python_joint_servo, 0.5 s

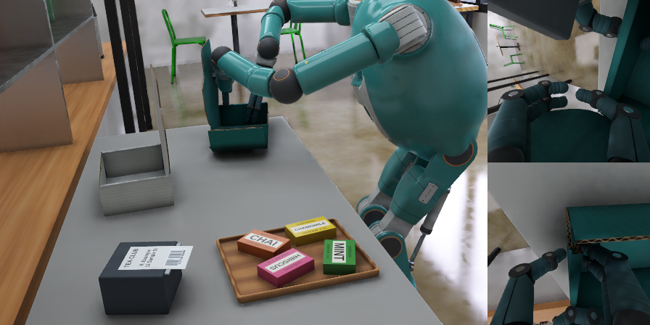R joints 101 60 -88 120 64 -70 1, 482 -119 31, 31 5 -95, 1 100 5, 11, tips 0 -12 142, 12 16 146, -12 16 147. L joints 86 24 -48 74 86 -59 -39, 560 -159 106, 4 -76 -65, 5 65 -75, 10, tips 0 18 133, 12 -9 131, -12 -9 131. Torso joints 416. Base. Camera 443 1693 550, 4 -93 -35, -100 -1 -8
right.servo_j([1.762, 1.043, -1.538, 2.098, 1.109, -1.218, 0.016])
right.gripper.move(0.011)
right.move_thumb(0.000, -0.012, 0.142)
right.move_index(0.012, 0.016, 0.146)
right.move_middle(-0.012, 0.016, 0.147)
left.servo_j([1.498, 0.414, -0.838, 1.285, 1.501, -1.033, -0.672])
left.gripper.move(0.010)
left.move_thumb(0.000, 0.018, 0.133)
left.move_index(0.012, -0.009, 0.131)
left.move_middle(-0.012, -0.009, 0.131)
torso.move(0.416)
base.move(0.000, 0.000, 0.000)

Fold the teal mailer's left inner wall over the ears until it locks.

right.servo_j([1.759, 1.041, -1.540, 2.097, 1.105, -1.217, 0.018])
right.gripper.move(0.016)
right.move_thumb(0.000, -0.018, 0.145)
right.move_index(0.012, 0.015, 0.146)
right.move_middle(-0.012, 0.015, 0.146)
left.servo_j([1.576, 0.506, -0.842, 1.406, 1.476, -1.161, -0.547])
left.gripper.move(0.002)
left.move_thumb(0.000, 0.011, 0.130)
left.move_index(0.012, -0.008, 0.131)
left.move_middle(-0.012, -0.008, 0.130)
